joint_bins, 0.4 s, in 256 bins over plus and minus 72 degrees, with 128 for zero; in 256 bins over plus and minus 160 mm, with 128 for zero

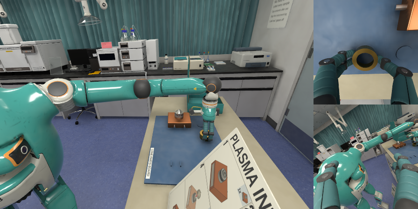R joints 72 42 -6 100 -38 87 -106, 370 -69 1218, -53 84 -9, 80 46 -39, 126, tips 0 -75 146, 12 74 147, -12 74 147. L joints 68 74 -30 50 -105 98 102, 531 589 899, 0 -1 -100, -41 91 -1, 49, tips 0 33 145, 12 -32 146, -12 -34 146. Torso joints 436. Base. Camera 664 30 1327, -52 73 -44, 83 56 -5

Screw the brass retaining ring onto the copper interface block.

128 128 128 128 128 128 128 255 128 128 128 128 128 128 128 128 128 127 134 131 134 131 133 139 69 128 130 129 128 127 128 128 127 128 128 128 128 128
